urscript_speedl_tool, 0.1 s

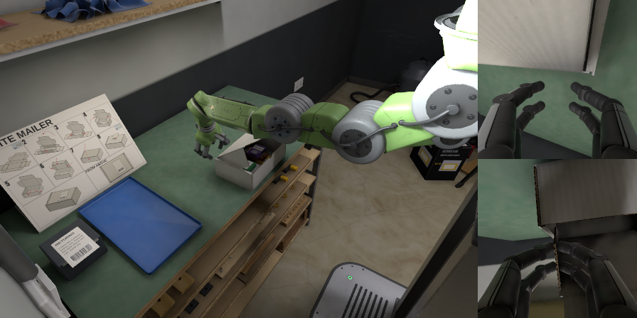R 119 605 936, -73 42 54, -63 -8 -77, 0, tips 18 -10 144, 18 7 143, -18 9 144, -18 -7 143. L -126 651 881, -1 92 38, -61 30 -73, 40, tips 18 28 147, 18 -28 147, -18 -28 147, -18 28 146. Base. Camera 727, -2 62 78, 100 4 0

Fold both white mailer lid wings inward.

speedl(in_tool([0.000, 0.000, 0.000, 0.00, 0.00, 0.00]), a=5) # right
rq_move(251) # right
set_thumb([0.000, 0.000, 0.000]) # right
set_index([0.000, 0.014, 0.001]) # right
set_middle([0.000, 0.009, -0.004]) # right
set_ring([0.000, -0.010, -0.001]) # right
speedl(in_tool([0.045, -0.155, 0.068, 0.03, 0.06, 0.05]), a=5) # left
rq_move(175) # left
set_thumb([0.000, 0.000, 0.000]) # left
set_index([0.000, 0.000, 0.000]) # left
set_middle([0.000, 0.000, 0.000]) # left
set_ring([0.000, 0.000, 0.000]) # left
set_base([0.000, 0.000, 0.00])
